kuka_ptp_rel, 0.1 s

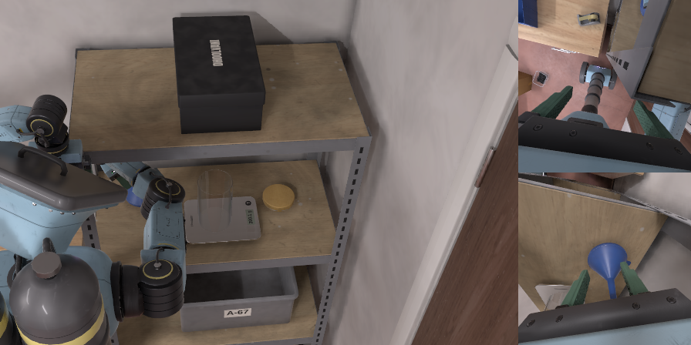R joints 74 7 -70 55 -133 102 -72, 596 -131 1132, 14 -32 -94, 92 39 0, 56. L joints 112 5 -66 97 -64 111 -79, 290 -30 1437, 0 0 -100, 0 -100 0, 110. Torso joints 495. Camera -775 -280 2558, 69 -13 -72, -13 -99 6

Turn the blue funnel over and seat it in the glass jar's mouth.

R: PTP_REL {A1 0.20, A2 0.53, A3 -0.10, A4 -1.15, A5 0.10, A6 -0.97, A7 -1.29}
R: GRIP(41.9)
L: PTP_REL {A1 -0.01, A2 0.08, A3 0.03, A4 0.10, A5 0.03, A6 0.00, A7 0.04}
